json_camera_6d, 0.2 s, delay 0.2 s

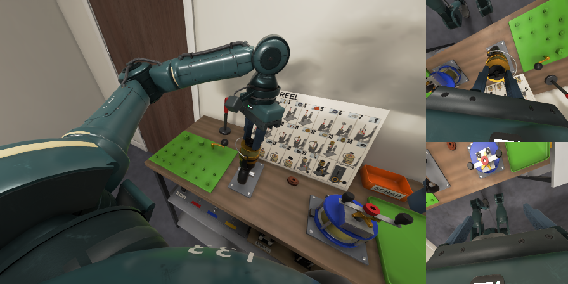R 296 93 146, 0 77 64, 80 39 -46, 110. L 109 -4 411, 0 77 64, -37 -59 71, 35. Base. Head 37 40. Camera 482, 0 -77 -64
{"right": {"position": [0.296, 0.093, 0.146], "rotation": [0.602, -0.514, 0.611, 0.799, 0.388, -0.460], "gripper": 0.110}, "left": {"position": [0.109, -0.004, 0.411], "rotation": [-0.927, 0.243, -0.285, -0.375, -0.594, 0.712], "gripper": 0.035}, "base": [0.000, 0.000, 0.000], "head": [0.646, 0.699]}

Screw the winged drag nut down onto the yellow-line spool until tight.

{"right": {"position": [0.296, 0.093, 0.146], "rotation": [0.602, -0.514, 0.611, 0.799, 0.388, -0.460], "gripper": 0.110}, "left": {"position": [0.109, -0.003, 0.411], "rotation": [-1.000, 0.002, 0.002, 0.000, -0.640, 0.769], "gripper": 0.045}, "base": [0.000, 0.000, 0.000], "head": [0.643, 0.700]}
